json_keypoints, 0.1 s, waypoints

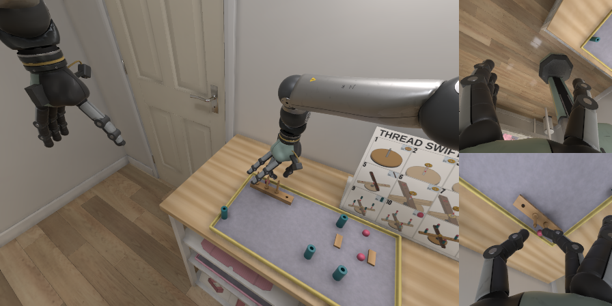R 643 -105 118, 1 0 -100, -32 95 0, 21, tips 0 -20 145, 23 102 129, 0 18 147, -23 103 129. L 470 368 354, 0 0 -100, 0 -100 0, 126, tips 0 76 145, 23 -74 147, 0 -74 147, -23 -74 147. Base. Camera 140 11 614, 77 9 -64, 11 -99 0
{"right": {"points": [642.1, -105.3, 238.5, 649.3, -124.2, 118.4, 636.2, -85.4, 118.5], "thumb": [0.0, -20.2, 144.8], "index": [23.0, 102.4, 129.2], "middle": [0.0, 18.5, 146.8], "ring": [-23.0, 102.6, 129.1]}, "left": {"points": [470.5, 367.8, 474.5, 470.2, 294.6, 354.6, 470.2, 440.7, 354.4], "thumb": [0.0, 75.7, 144.9], "index": [23.0, -74.1, 146.5], "middle": [0.0, -74.1, 146.5], "ring": [-23.0, -74.1, 146.5]}, "base": [0.0, 0.0, 0.000]}

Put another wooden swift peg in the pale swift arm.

{"right": {"points": [642.9, -105.3, 215.5, 650.5, -123.4, 95.4, 637.1, -84.6, 95.7], "thumb": [0.0, -20.0, 144.8], "index": [23.0, 102.6, 128.9], "middle": [0.0, 18.7, 146.1], "ring": [-23.0, 102.5, 129.8]}, "left": {"points": [470.3, 367.8, 474.5, 470.2, 294.7, 354.5, 470.2, 440.8, 354.5]}, "base": [-0.1, -0.6, 0.000]}
